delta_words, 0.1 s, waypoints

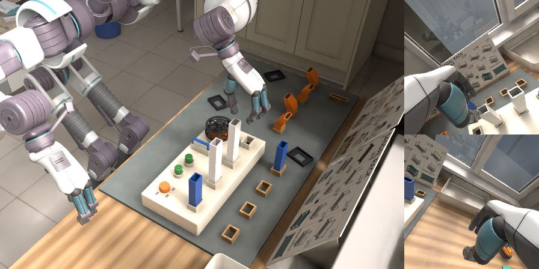R -280 841 665, 0 100 0, 67 0 -75, 45, tips 22 26 153, 30 90 155, 6 91 155. L 124 801 960, 0 100 1, -84 0 54, 34, tips 21 -31 153, 34 -85 155, 9 -85 154. Base. Camera 1077, 1 68 73, 100 -1 0

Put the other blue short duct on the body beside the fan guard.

R right 1 up 1 open 1t500500500i500500500m499501500 L right 87 down 26 away 14 tipnear 1 cw 1t500500500i500499500m500499500 B500500500
